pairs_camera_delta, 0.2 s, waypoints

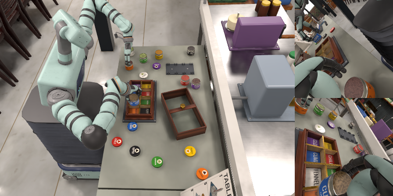R -73 -1 1250, 5 64 77, 74 -54 41, 44, tips 13 10 105, 20 66 105, 5 67 105. L -122 -241 1516, 5 64 76, -5 -76 64, 67, tips 13 1 104, 20 -79 105, 5 -79 105. Base. Camera 1873, -5 -64 -77

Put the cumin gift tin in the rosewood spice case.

R: position x=+1 y=-42 z=+39 rotation rx=+0.1 ry=-0.3 rz=-0.6 grip=-14 thumb thumb_x=+3 thumb_y=+38 thumb_z=-11 index index_x=-2 index_y=-19 index_z=-4 middle middle_x=+0 middle_y=-19 middle_z=-6 | L: position x=+0 y=+0 z=+0 rotation rx=-0.1 ry=+0.0 rz=+0.0 grip=-1 thumb thumb_x=+0 thumb_y=-1 thumb_z=+0 index index_x=+0 index_y=+0 index_z=+0 middle middle_x=+1 middle_y=+0 middle_z=+0 | base forward=+0 left=+1 turn_left=+0.1
